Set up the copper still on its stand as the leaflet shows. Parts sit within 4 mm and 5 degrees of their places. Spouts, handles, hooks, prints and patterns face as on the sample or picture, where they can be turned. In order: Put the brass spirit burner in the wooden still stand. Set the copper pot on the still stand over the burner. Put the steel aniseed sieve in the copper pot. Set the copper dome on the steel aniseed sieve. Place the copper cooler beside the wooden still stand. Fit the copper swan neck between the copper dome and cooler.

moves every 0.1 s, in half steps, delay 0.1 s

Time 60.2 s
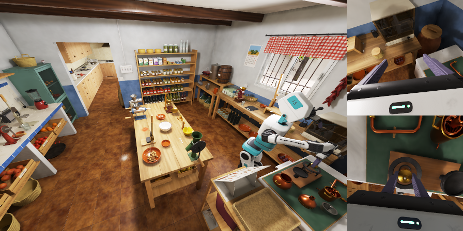C534 R857764419503600492407500464047e785679404 L885690498570571508511500401128e868641561

R496524501
R498536501
R500542500
R500548500
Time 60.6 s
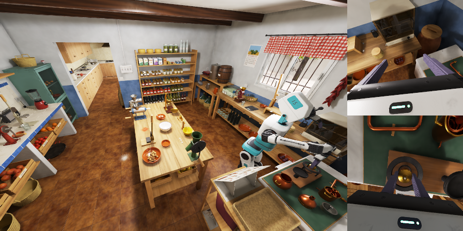C534 R857771419503600492407500464047e786682404 L885690498570571507511500401128e868641561

R500546500
R500540500
R500534500
R500526500
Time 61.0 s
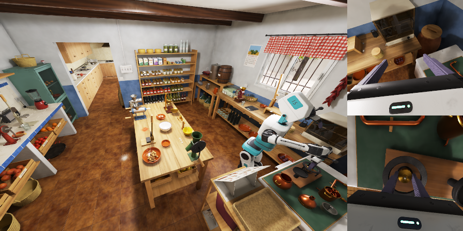C534 R857781419503600492407500464047e788687403 L885690498570571507511500401128e868641561

R500518500
R500510500
R500506500
hold
hold
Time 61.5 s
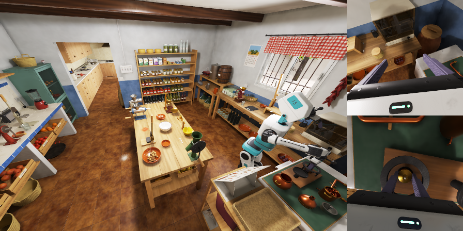C534 R857783419503600492407500464047e788688403 L885690498570571507511500401128e868641561

R500502500
R500500500501500502510
R500500500501500502505
hold
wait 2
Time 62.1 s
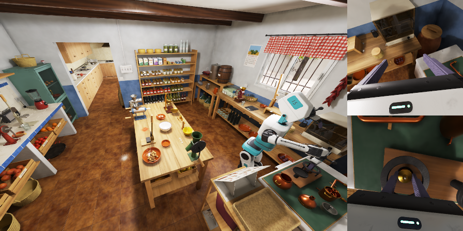C534 R857783419503600492407499464052e788689403 L885690498570571508511500401128e868641561

hold
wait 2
R500482500
R500464500
R500454500e491472504
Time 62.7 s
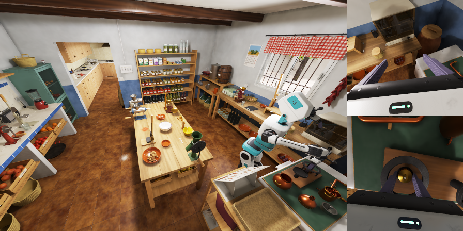C534 R857780419502600492407499464052e788687403 L885690498570571508511500401128e868641561

R500450500e489470504
R499450498e488474503
R497448499e488474503
R492436497e481470501
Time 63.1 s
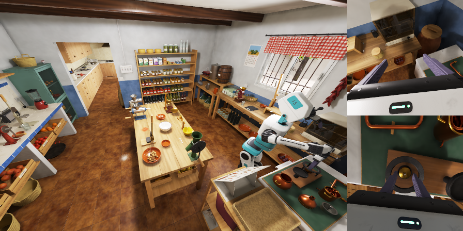C534 R857769419503600492407499464052e785680404 L885689498570571508511500401128e868641561

R478430494e469466497
R448448484502496499500e442470480
R417474475503494501500e418478466
R404486470503492501500e406486464
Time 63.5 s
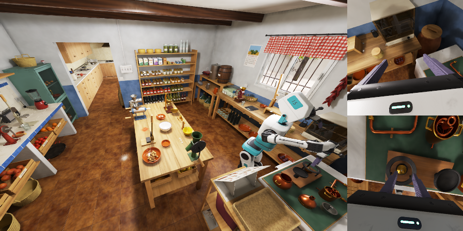C534 R848757416503600492408500462052e773674400 L885690498570571507511500401128e868641561

R402490470503492503512e404492470
R402490470503492503500
R402490470503492503525
R402490470503492503500
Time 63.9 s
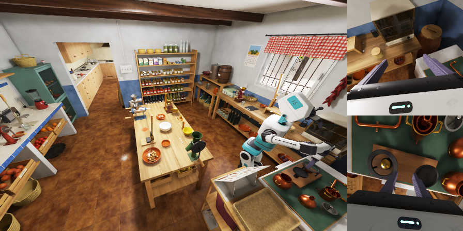C534 R827754409503600495410501456071e750674394 L885690498570571507511500401128e868641561

R402490470501494504512e399508495
R402490470501494504500e399512502
R402488470503492503512e397520507
R401490469503492503500e398528513
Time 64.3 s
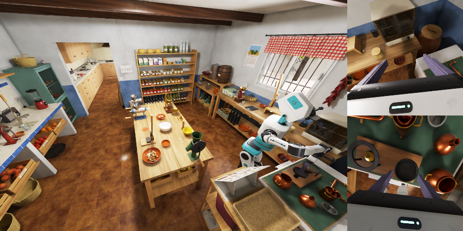C534 R805752403503600497413501451099e726677393 L885689498570571507511500401128e868641561

R402490470501492504510e404532519
R402488470501492504500e406538525
R401488469501494504500e411544529
R401490469501494504500e416550534
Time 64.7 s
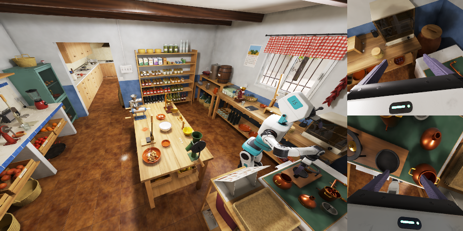C534 R783749396502600499416501446112e704686399 L885690498570571507511500401128e868641561

R406492469501492504500e428550535
R421502476501494504500
R441514481501496504500
R467522487
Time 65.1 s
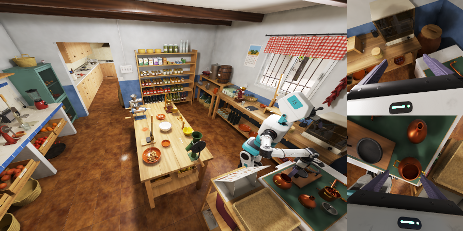C534 R764748390501600500419501442112e691697406 L885690498570571507511500401128e868641561

R487524494
R497516499
R500506500
R500502500
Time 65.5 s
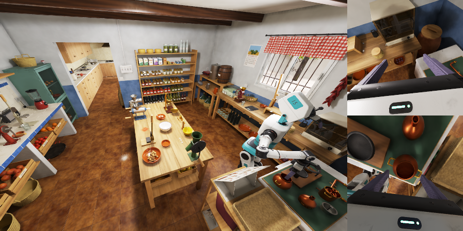C534 R761752389500600500419500441112e690699407 L885690498570571507511500401128e868641561

hold
hold
R502518499
R501538497500498500500
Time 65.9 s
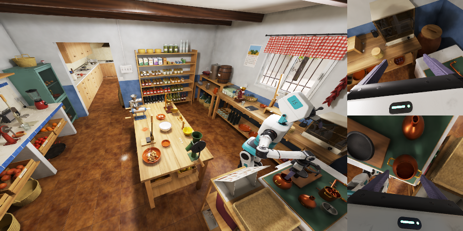C534 R762754389500600500419500441112e690699407 L885690498570571507511500401128e868641561

R499550498
R502550499
R502540499
R500528500
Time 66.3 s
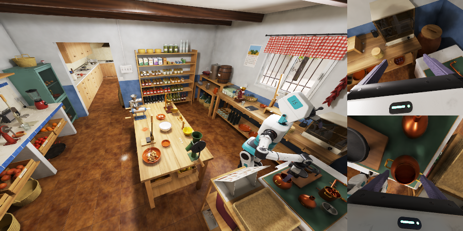C534 R762765389500600500419500441112e689702407 L885690498570571507511500401128e868641561

R500514500
R500504500
hold
R500500500500500500460
R500500500500500500460
R500500500500500500460
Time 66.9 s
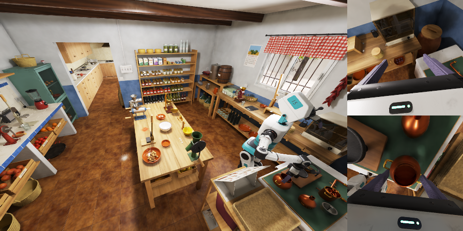C534 R762766389500600500419500441112e689702407 L885690498570571507511500401128e868641561

hold
R500498500500500500460
R500498500500500500490
R500498500500500500490
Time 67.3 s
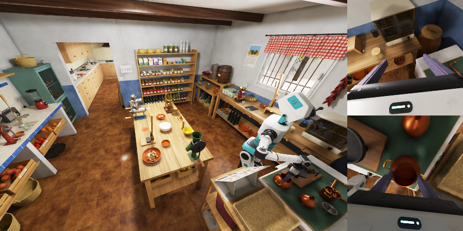C534 R762767389500600500419500441083e689702407 L885690498570571508511500401128e868641561

R500498500500500500490
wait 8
R500476500
R500452500
R500426500
R501402502
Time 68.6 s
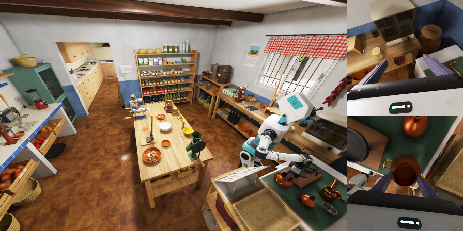C534 R761757389500600501419500441083e689700407 L885689498570571508511500401128e868641561

R507392501e514462492
R519398505e523450488
R547420516e542438481
R577446525e561430475
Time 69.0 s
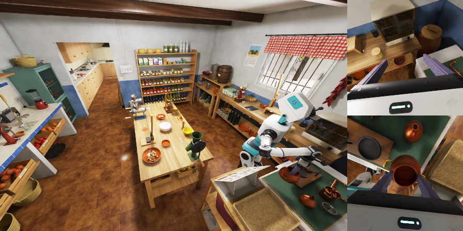C534 R767736391500600501419500441083e696689404 L884689498571571508511500401128e868641561

R595470528e573434473
R601486531e580440474
R601494533e586446478
R603494532e593452484
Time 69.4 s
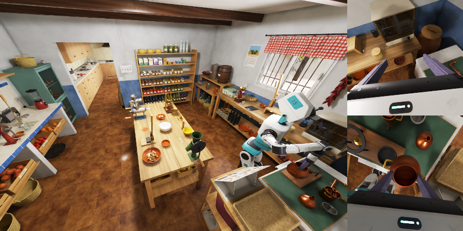C534 R788732398499600500419500441083e714675398 L885689498571571508511500401128e868641561

R603494532e597460489
R603492532e597464495
R603492532e600470501
R603492532e599476505
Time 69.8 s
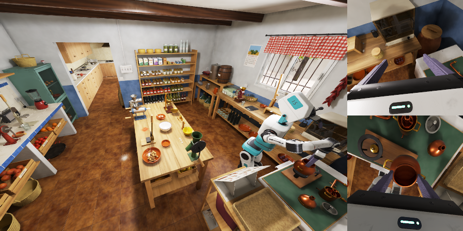C534 R811731405499600500419500441083e737667397 L885690498570571508511500401128e868641561

R603494532e600482512
R603492532e600486518
R601492531e598492525
R603494530e598496530
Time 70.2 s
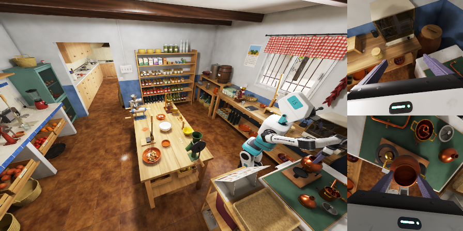C534 R834730412499600501419500441083e760664401 L885690498570571508511500401128e868641561

R601500531e598504534
R595508528e590512535
R571530521e565522523
R543546511e540524510
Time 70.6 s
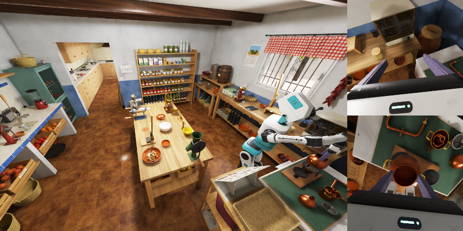C534 R854733419499600500420500441083e780667408 L885690498570571508511500401128e868641561

R520544501e520518501
R506530498
R500514500
R498504501
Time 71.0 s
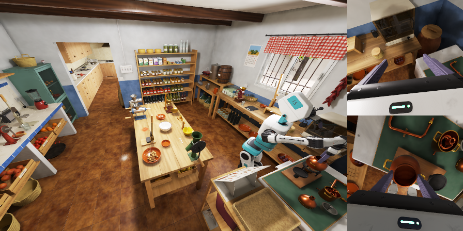C534 R857741420500600500420500441083e783670408 L885690498570571508511500401128e868641561

hold
R499498498
hold
hold
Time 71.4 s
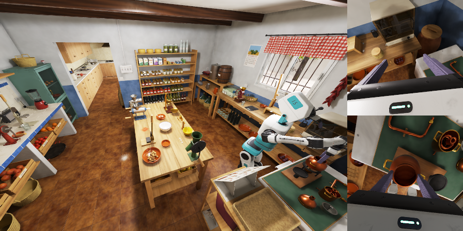C534 R857742419500600500419500441083e783670408 L885690498570571508511500401128e868641561

hold
R499504503
R499512503
R498516501
R500516500500502500500
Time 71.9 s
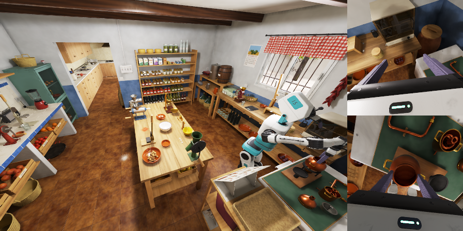C534 R857745420500600500419500441083e783671407 L885690498570571508511500401128e868641561

R500516500
R500514500
R500508500
R500502500
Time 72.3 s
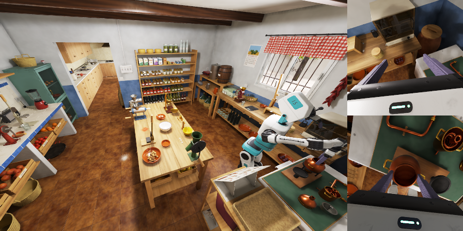C534 R857748419500600500419500441083e783673407 L885690498570571508511500401128e868641561

hold
R498498501
hold
hold
R500502500500500500518
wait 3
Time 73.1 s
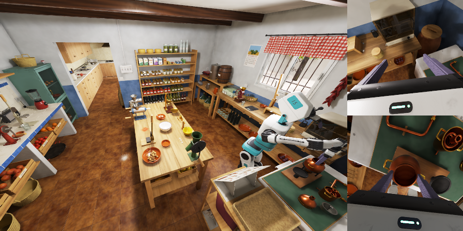C534 R857748420500600500419500441083e783673407 L885690498570571507511500401128e868641561

hold
hold
hold
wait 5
R500482500
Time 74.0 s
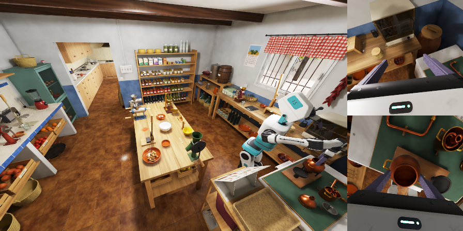C534 R857749420500600500419500441101e783673406 L885690498570571508511500401128e868641561

R500460500
R499434503
R497422497
R485446467497500499500e477478501
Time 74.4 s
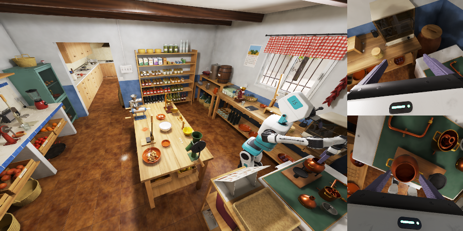C534 R857735419500600500419500441101e782669409 L885690498570571507511500401128e868641561

R469484435497500497500e460490481
R460512417497500497500
R456526412497500497490
R456530412495500498500
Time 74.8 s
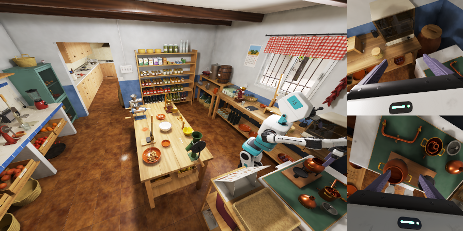C534 R849736402503600498419501441101e772669402 L885690498570571507510500401128e868642561

R458530411495500498477
R458530411495500498500
R458532411495500498464e458518476
R458530411e462518481
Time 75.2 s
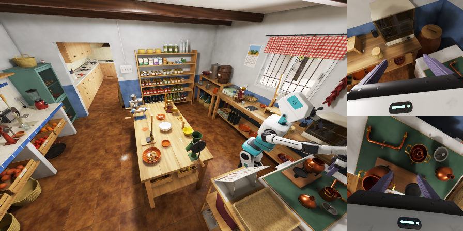C534 R839743383505600494419500441065e761674395 L885689498570571507510500401128e868641561

R459530413497500497487e464522480
R458532411495500498500e465524482
R458530411495500498489e468524485
R456530412495500498500
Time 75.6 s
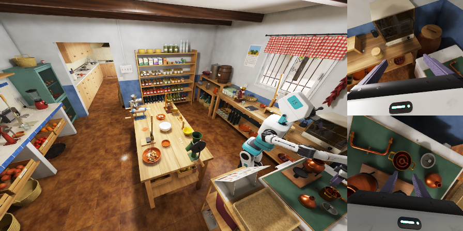C534 R830750363507599492419500441041e754679391 L885690498570571507510500401128e868641561

R458530411495500498500
R459530413495500498500
R460530417495500498500
R469534433495500498500
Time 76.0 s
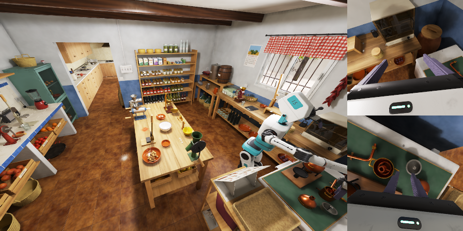C534 R821757343508599489419500441041e750686388 L885690498570571507510500401128e868641561

R480538454
R488534475497500499500
R496526491
R499516498
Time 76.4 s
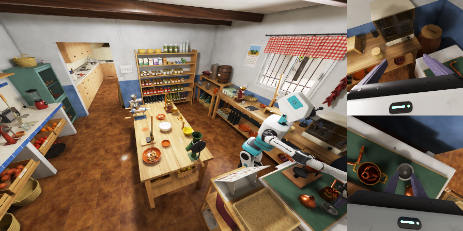C534 R817764337509599487420500441041e749691387 L885690498570571507510500401128e868641561

hold
R501502502
hold
R500500500
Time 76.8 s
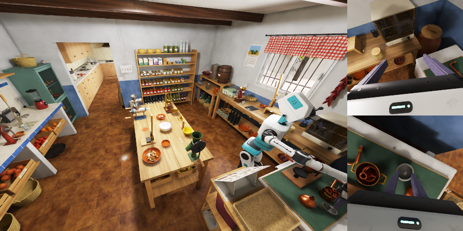C534 R817765337509599487420500441041e749691387 L885690498570571508511500401128e868641561

hold
R500502500
R500518500
R499536498
R497548499
R497552499500502500500e505518496
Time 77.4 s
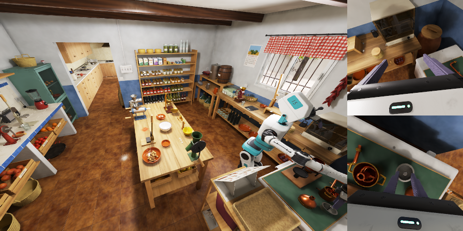C534 R817770337509599487420500441041e749694386 L885690498570571508511500401128e868641561

R500542500e506514498
R502526499e504510499
R500514500e502504499
hold
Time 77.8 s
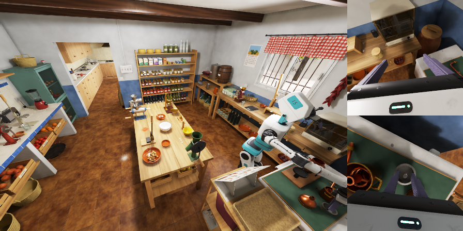C534 R817779337509599487419500441041e750696386 L885690498570571507511500401128e868641561

hold
R500500500500500500460
R500500500500500500460
R500500500500500500460
hold
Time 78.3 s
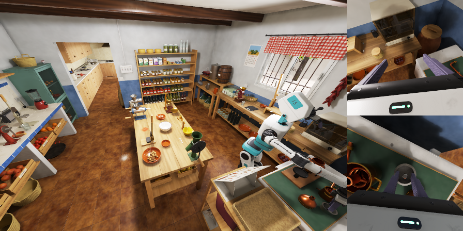C534 R817779337509599487419500441020e750696386 L885690498570571507511500401128e868641561

R500500500500500500479
hold
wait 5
R500478500
R500454500
